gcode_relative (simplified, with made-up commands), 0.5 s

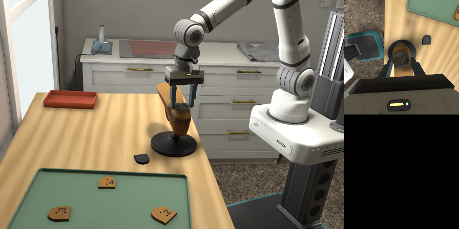R 569 69 172, 0 0 -100, 100 -7 0, 51. Base. Camera 1071 1039 653, -39 -81 -43, -91 41 7

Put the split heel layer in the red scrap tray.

G91 G1 X0.2 Y-0.6 Z8.8 A0.0 B0.0 C0.0 S37.0
